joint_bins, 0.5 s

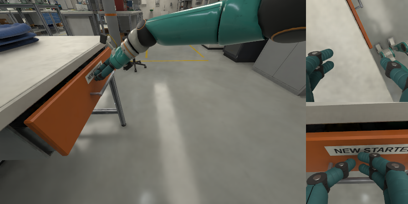R joints 88 14 -62 49 108 -45 24, 563 206 723, -3 81 -59, 100 4 1, 3, tips 0 -11 145, 12 9 146, -12 10 147. L joints 110 100 -58 136 -68 93 -53, 364 267 981, 9 0 -100, -47 -88 -4, 79, tips 0 49 145, 12 -47 146, -12 -48 147. Torso joints 384. Base. Head 0 40. Camera 180 0 917, 77 0 -64, 0 -100 0

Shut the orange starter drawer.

130 123 129 122 128 128 127 8 128 128 128 128 128 128 128 128 128 128 128 128 128 128 128 128 162 128 128 128 128 128 128 128 128 128 128 128 128 128 128 128
